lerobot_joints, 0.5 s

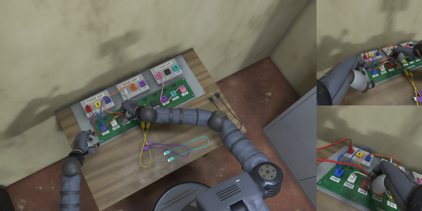R joints 64 5 -70 74 34 -65 73, 637 112 61, 1 35 -94, 100 0 1, 0, tips 16 39 123, 17 56 124, 7 43 67, -10 41 59, -22 41 53. L joints 43 66 -37 104 84 -54 35, 563 276 154, -1 -55 -83, -100 3 -1, 16, tips 15 -25 124, 15 -68 125, 7 -44 74, -10 -40 66, -21 -39 59. Torso joints 662. Base. Camera 152 223 1489, 30 -19 -94, -47 -88 3
{"right_j1.pos": 64.4, "right_j2.pos": 4.9, "right_j3.pos": -70.2, "right_j4.pos": 73.7, "right_j5.pos": 33.6, "right_j6.pos": -65.1, "right_j7.pos": 72.9, "right_grip.pos": 0, "right_thumb_x.pos": 16.0, "right_thumb_y.pos": 39.2, "right_thumb_z.pos": 123.4, "right_index_x.pos": 16.8, "right_index_y.pos": 56.4, "right_index_z.pos": 124.5, "right_middle_x.pos": 6.6, "right_middle_y.pos": 43.2, "right_middle_z.pos": 66.6, "right_ring_x.pos": -9.9, "right_ring_y.pos": 40.8, "right_ring_z.pos": 59.3, "right_little_x.pos": -21.5, "right_little_y.pos": 40.6, "right_little_z.pos": 53.3, "left_j1.pos": 43.2, "left_j2.pos": 66.2, "left_j3.pos": -37.0, "left_j4.pos": 103.5, "left_j5.pos": 84.5, "left_j6.pos": -54.1, "left_j7.pos": 35.2, "left_grip.pos": 16, "left_thumb_x.pos": 14.7, "left_thumb_y.pos": -25.2, "left_thumb_z.pos": 124.5, "left_index_x.pos": 15.3, "left_index_y.pos": -68.0, "left_index_z.pos": 125.3, "left_middle_x.pos": 6.5, "left_middle_y.pos": -44.0, "left_middle_z.pos": 73.7, "left_ring_x.pos": -10.0, "left_ring_y.pos": -40.5, "left_ring_z.pos": 65.7, "left_little_x.pos": -21.1, "left_little_y.pos": -38.7, "left_little_z.pos": 59.5, "t1.pos": 661.6, "forward.pos": 0.0, "left.pos": 0.0, "turn_left.pos": 0.0}

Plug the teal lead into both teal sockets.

{"right_j1.pos": 66.4, "right_j2.pos": 7.9, "right_j3.pos": -70.0, "right_j4.pos": 76.7, "right_j5.pos": 37.6, "right_j6.pos": -65.6, "right_j7.pos": 69.9, "right_grip.pos": 15, "right_thumb_x.pos": 14.9, "right_thumb_y.pos": 27.0, "right_thumb_z.pos": 124.5, "right_index_x.pos": 15.0, "right_index_y.pos": 68.1, "right_index_z.pos": 125.5, "right_middle_x.pos": 6.6, "right_middle_y.pos": 44.0, "right_middle_z.pos": 73.9, "right_ring_x.pos": -9.9, "right_ring_y.pos": 40.6, "right_ring_z.pos": 64.3, "right_little_x.pos": -21.6, "right_little_y.pos": 39.5, "right_little_z.pos": 57.8, "left_j1.pos": 38.1, "left_j2.pos": 73.1, "left_j3.pos": -35.0, "left_j4.pos": 113.1, "left_j5.pos": 90.6, "left_j6.pos": -51.9, "left_j7.pos": 31.1, "left_grip.pos": 17, "left_thumb_x.pos": 14.9, "left_thumb_y.pos": -24.9, "left_thumb_z.pos": 124.4, "left_index_x.pos": 15.3, "left_index_y.pos": -67.3, "left_index_z.pos": 125.2, "left_middle_x.pos": 6.4, "left_middle_y.pos": -43.4, "left_middle_z.pos": 73.1, "left_ring_x.pos": -10.0, "left_ring_y.pos": -40.6, "left_ring_z.pos": 65.8, "left_little_x.pos": -20.8, "left_little_y.pos": -38.6, "left_little_z.pos": 59.4, "t1.pos": 662.6, "forward.pos": 0.0, "left.pos": 0.0, "turn_left.pos": 0.0}
